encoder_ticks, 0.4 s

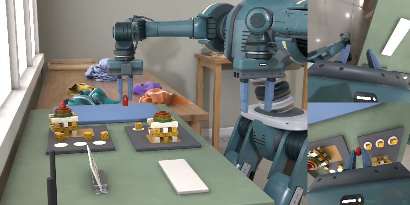R joints 88 39 -88 101 -91 90 -13, 460 -149 115, 0 2 -100, -97 25 0, 18. L joints 113 83 -106 134 -83 93 -54, 309 316 157, 0 0 -100, 97 -25 0, 50. Torso joints 414. Base. Camera 999 1126 382, -44 -87 -20, -89 45 0
3050,2492,1042,3203,1012,3070,1901,18,3333,2994,846,3571,1104,3111,1432,50,414,0,0,2048

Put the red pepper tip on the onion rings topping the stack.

3076,2343,1047,3196,1039,3086,2043,16,3330,2995,843,3572,1099,3107,1431,50,416,0,0,2048
